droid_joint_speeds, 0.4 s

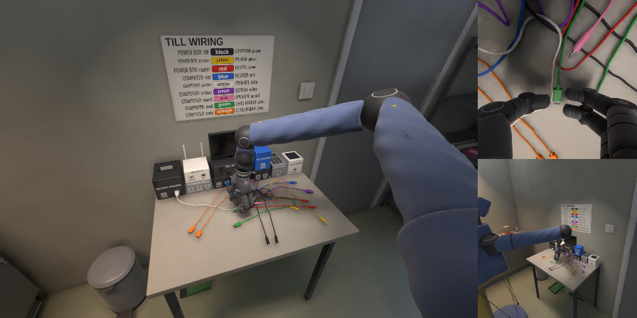R joints 100 40 -115 101 -66 10 -51, 759 -216 824, -6 12 -99, -93 -37 1, 21, tips 0 -23 158, 15 21 160, -15 20 160. Torso joints 663. Base. Head -17 32. Camera 143 -32 1499, 81 -25 -54, -29 -96 0

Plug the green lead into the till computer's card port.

[-0.05, 0.00, -0.01, -0.04, 0.03, -0.03, -0.05, 0.86, 0.000, 0.000, 0.000, 0.000, 0.000, 0.000, 0.000, 0.000, 0.000, 0.000, 0.000, 0.000, 0.000, 0.00, 0.00]
